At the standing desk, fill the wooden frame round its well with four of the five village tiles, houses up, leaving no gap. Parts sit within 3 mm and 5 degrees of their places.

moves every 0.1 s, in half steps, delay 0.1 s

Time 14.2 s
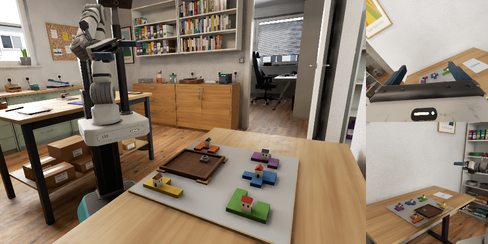C515 R453486434585508448449535422110e391433544

hold
B502500505
B509500518
B517501538
R505502498 B525501557
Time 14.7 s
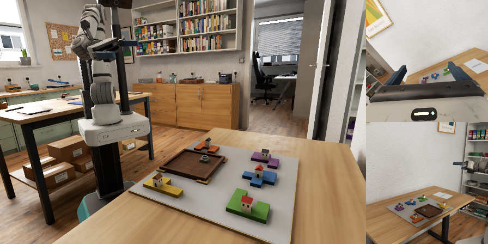C515 R460486434587508452452535420110e393433542

B530501574
R502500501 B534502586
B534502592
B532502593
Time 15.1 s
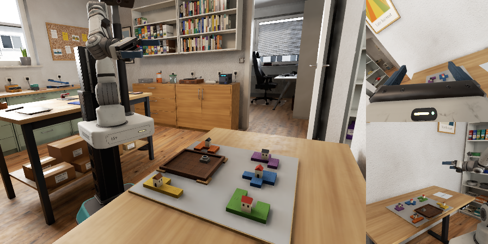C515 R482486436593508464464535414110e400433533

B526503584
B518503567
B509504543
hold
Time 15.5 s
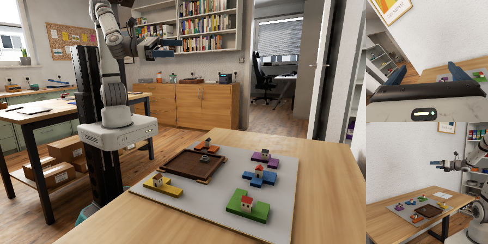C515 R500486443597508479477535409110e405433526

hold
R496498498
hold
hold
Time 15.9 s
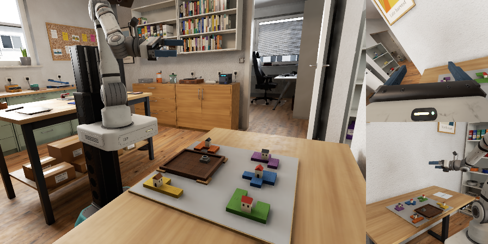C515 R500486444598508480478535409110e404433527

hold
hold
R497508494500500503460 B500500500
R492522486498500507460
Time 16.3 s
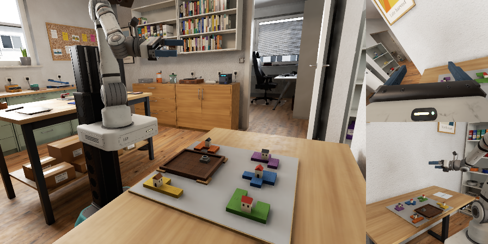C515 R500487443598509480478535409107e405433526

R484542471500502514460
R476560460499502520460
R469578449499502525460
R464590441499502528466
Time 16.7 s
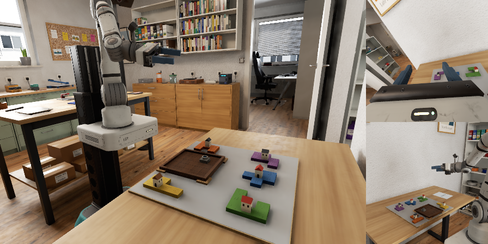C515 R494501434595524479472530409066e410432519

R461592438499504528500
R461592438499506528500
R461590438496508528500
R458590438495510527500
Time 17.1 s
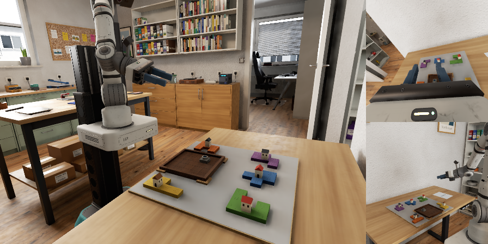C515 R487518423588540475464523410046e415432504

R458592438496512525500
R458592438498512527500
R458590438498510530500
R458590438499508531500
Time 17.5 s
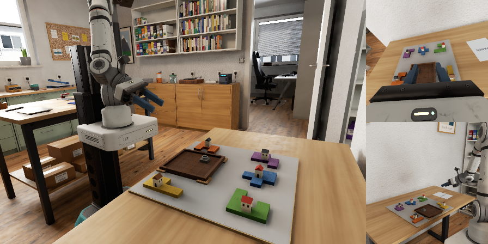C515 R478538410577555468454513412046e419434488

R457590439500506530500
R458590441502506528500
R462580448503504527500
R466568455502504523500
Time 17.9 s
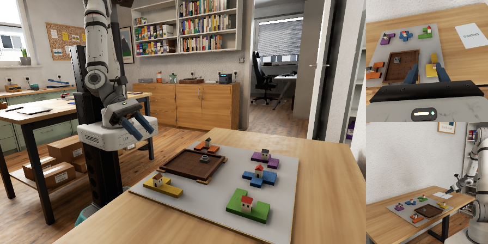C515 R469556397563570467449504414046e421439471

R476548468499504517500
R485530481500502511500
R493512493
hold
